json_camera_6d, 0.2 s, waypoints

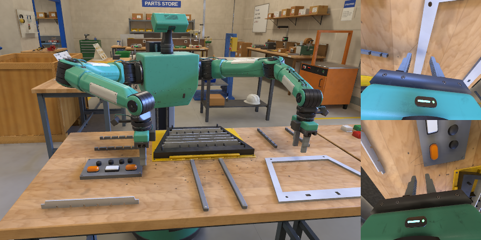R -131 141 883, -1 94 35, -9 -35 93, 24. L 495 110 1036, -1 94 35, 11 35 -93, 50. Base. Camera 509, 1 -94 -34
{"right": {"position": [-0.131, 0.141, 0.883], "rotation": [-0.996, 0.024, -0.087, -0.090, -0.347, 0.934], "gripper": 0.024}, "left": {"position": [0.495, 0.110, 1.036], "rotation": [0.993, -0.028, 0.112, 0.114, 0.347, -0.931], "gripper": 0.050}, "base": [0.000, 0.000, 0.000]}

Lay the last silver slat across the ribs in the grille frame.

{"right": {"position": [-0.169, 0.153, 0.845], "rotation": [-0.996, 0.021, -0.088, -0.090, -0.343, 0.935], "gripper": 0.024}, "left": {"position": [0.495, 0.114, 1.036], "rotation": [0.994, -0.032, 0.109, 0.113, 0.342, -0.933], "gripper": 0.050}, "base": [0.000, 0.000, 0.000]}
